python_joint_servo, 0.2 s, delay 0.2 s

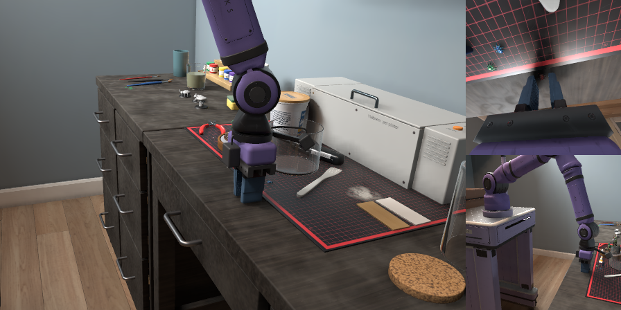R joints 14 63 -3 95 8 22 -20, 832 -249 11, 0 0 -100, -4 -100 0, 21. Camera 482 -889 358, 41 84 -36, 90 -42 5
arm.servo_j([0.247, 1.104, -0.056, 1.661, 0.137, 0.378, -0.357])
arm.gripper.move(0.021)

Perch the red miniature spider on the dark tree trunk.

arm.servo_j([0.249, 1.105, -0.056, 1.662, 0.137, 0.379, -0.358])
arm.gripper.move(0.015)
